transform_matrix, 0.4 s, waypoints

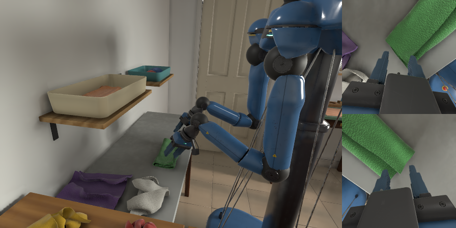R 451 -121 76, 54 9 -84, 73 -54 42, 42. L 447 98 75, 54 -9 -84, -73 -55 -41, 42. Base. Camera 280 887 577, 20 -92 -35, -97 -22 2
right matrix: 0.417 0.729 0.543 0.451 0.835 -0.543 0.088 -0.121 0.359 0.417 -0.835 0.076; gripper: 0.042
left matrix: 0.422 -0.727 0.541 0.447 -0.830 -0.550 -0.092 0.098 0.365 -0.410 -0.836 0.075; gripper: 0.042
base: 0.000 0.000 0.000

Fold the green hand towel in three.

right matrix: 0.686 0.588 0.429 0.459 0.611 -0.785 0.101 -0.124 0.396 0.192 -0.898 0.074
left matrix: 0.685 -0.591 0.425 0.456 -0.610 -0.785 -0.109 0.101 0.398 -0.185 -0.898 0.073
